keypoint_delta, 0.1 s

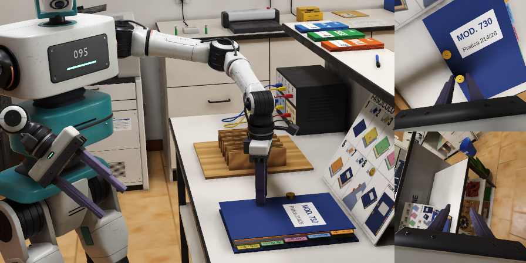R -207 573 1239, 74 65 -19, -67 73 -11, 60. L 143 739 1596, 0 100 0, -21 0 -98, 34. Base. Camera 786, -1 33 95, 100 4 0

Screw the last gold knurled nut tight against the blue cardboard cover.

R500500500 L500500499525500502474500501 B500500500
